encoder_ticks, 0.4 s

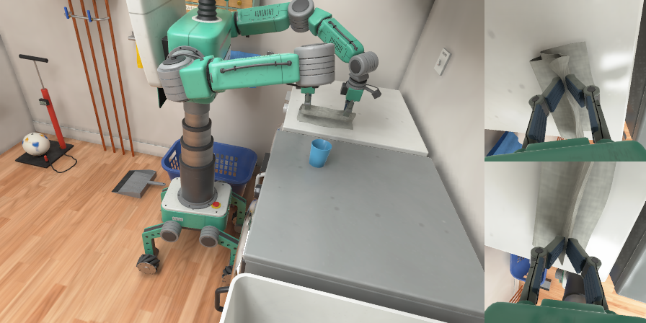R joints 105 7 75 100 -89 -65 101, 448 67 909, 18 19 -97, -10 -97 -20, 4. L joints 108 -3 57 61 -65 -80 48, 602 50 907, 4 20 -98, -11 -97 -21, 4. Torso joints 263. Base. Camera 256 -1084 1455, -4 80 -60, 99 10 7
3241,2123,2906,3190,1037,1312,3197,4,3280,2018,2692,2740,1308,1141,2597,4,263,0,0,2048

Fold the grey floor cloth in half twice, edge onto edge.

3228,2138,2881,3214,1009,1335,3212,0,3251,2003,2698,2729,1287,1149,2613,0,263,0,0,2048
